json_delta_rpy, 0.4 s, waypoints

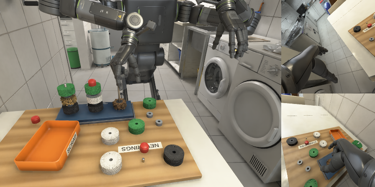R 496 -182 162, 28 20 -94, 57 -82 0, 48, tips 15 3 125, 15 90 125, 6 43 74, -10 40 64, -22 40 57. L 481 184 259, 0 0 -100, -100 0 0, 96, tips 15 12 123, 21 -106 124, 4 -106 125, -13 -107 122, -28 -104 102. Base. Camera 1025 -252 421, -85 18 -49, 20 98 1

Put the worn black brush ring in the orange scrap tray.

{"right": {"position": {"x": -32.7, "y": -41.0, "z": -20.4}, "rotation": {"roll": -0.1, "pitch": 0.3, "yaw": 0.0}, "grip": 0.51, "thumb": {"thumb_x": 0.0, "thumb_y": 0.1, "thumb_z": 0.0}, "index": {"index_x": 0.1, "index_y": 0.0, "index_z": -0.1}, "middle": {"middle_x": 0.0, "middle_y": 0.0, "middle_z": 0.2}, "ring": {"ring_x": 0.0, "ring_y": 0.0, "ring_z": 2.0}, "little": {"little_x": 1.0, "little_y": 0.0, "little_z": 2.0}}, "left": {"position": {"x": -0.3, "y": -0.1, "z": 0.0}, "rotation": {"roll": 0.1, "pitch": 0.0, "yaw": 0.0}}}
